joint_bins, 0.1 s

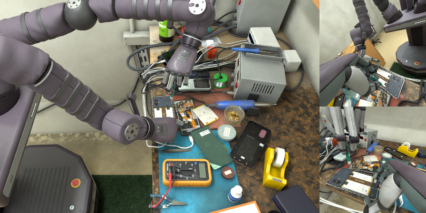R joints -38 47 -28 115 -36 -22 66, 638 16 794, 1 50 -87, 100 0 1, 36, tips 15 6 129, 15 78 130, 7 35 80, -9 32 70, -22 32 63. L joints 7 71 56 32 -28 106 -94, 674 112 887, -8 -6 -99, 51 85 -10, 3, tips 15 -33 139, 24 -49 140, 7 -53 141, -9 -29 61, -22 -33 54. Torso joints 422. Camera 604 -506 1549, 3 63 -78, 100 -4 1

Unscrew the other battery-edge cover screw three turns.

128 128 128 128 128 128 128 81 128 128 128 128 128 128 128 128 128 128 128 128 128 128 128 128 128 128 128 128 128 128 0 128 128 128 128 128 128 128 128 128 128 128 128 128 128 128 128
